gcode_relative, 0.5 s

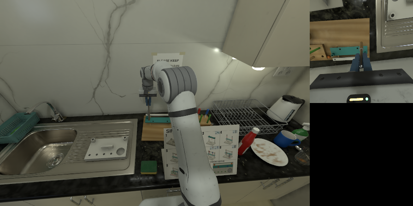R 658 135 1136, 0 0 -100, 5 100 0, 9. Base. Camera 10 143 1634, 79 -6 -61, -8 -100 0

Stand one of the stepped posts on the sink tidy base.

G91 G1 X-31.5 Y119.6 Z-5.9 A-0.1 B-0.1 C0.7 S0.0
